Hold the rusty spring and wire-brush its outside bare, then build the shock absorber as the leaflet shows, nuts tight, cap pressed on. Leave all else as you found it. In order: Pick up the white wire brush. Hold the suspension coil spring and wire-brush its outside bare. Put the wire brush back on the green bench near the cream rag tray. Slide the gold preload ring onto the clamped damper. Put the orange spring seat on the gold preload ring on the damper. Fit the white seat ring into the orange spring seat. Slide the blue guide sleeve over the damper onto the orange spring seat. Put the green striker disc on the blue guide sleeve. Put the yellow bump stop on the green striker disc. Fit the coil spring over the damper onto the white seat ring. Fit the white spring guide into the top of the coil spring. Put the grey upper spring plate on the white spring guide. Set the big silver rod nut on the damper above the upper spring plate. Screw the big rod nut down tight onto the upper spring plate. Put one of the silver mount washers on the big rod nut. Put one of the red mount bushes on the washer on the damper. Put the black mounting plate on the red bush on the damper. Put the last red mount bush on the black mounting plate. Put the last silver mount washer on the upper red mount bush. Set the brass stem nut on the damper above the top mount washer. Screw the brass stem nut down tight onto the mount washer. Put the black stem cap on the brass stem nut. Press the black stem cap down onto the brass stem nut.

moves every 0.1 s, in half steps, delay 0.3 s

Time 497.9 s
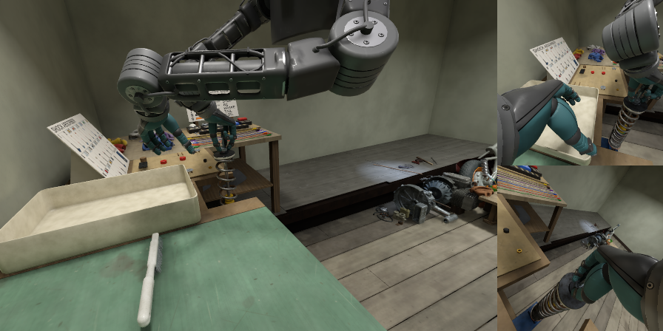C521 R472555443500600500569500572013t515531624i524555626m506562626r490540566e450482506 L449540394530587540579500439091t515506624i521401625m504400625r487401621e541497356

R503502497500560500500m500487494r500500497
R504502496499588501500
R504502493497606500500m499487495r500501497
R504502490497614500500e512518598
R503502489499614501500m498486494r500501497e516512602
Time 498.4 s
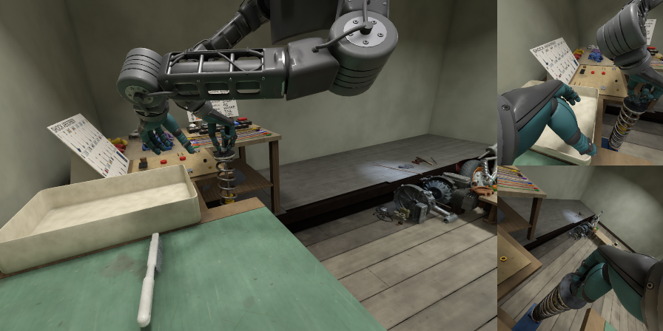C521 R472555443500600501593500538011t515533624i524554625m508563626r490540561e449484515 L449540395530587540579500439091t515506624i521401625m504400625r487401621e541496356

R500502489497614503500e523510601
R499502487497612503500
R494502489497608503500i498492496r500501499
R493502490499602501500
R492502491499598501500
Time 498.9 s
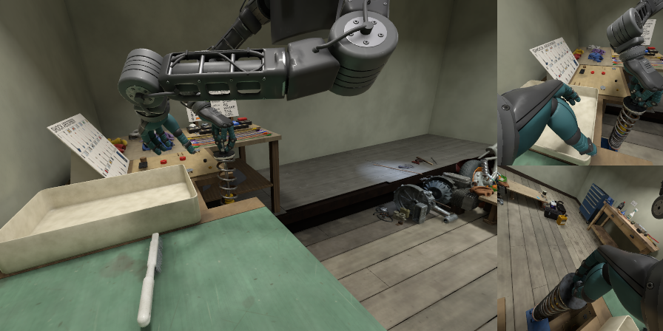C521 R473555443500600501580501439011t515532624i524554625m507562625r490541557e455487541 L450540395530587540579500439091t515506624i521401625m504400625r487401621e541496356

R492502491497596503500
R490502493497598503500t501521493i498493498m498488495r500501499
R489502494500602503500
R490502496500606503500
R489502497500612503500
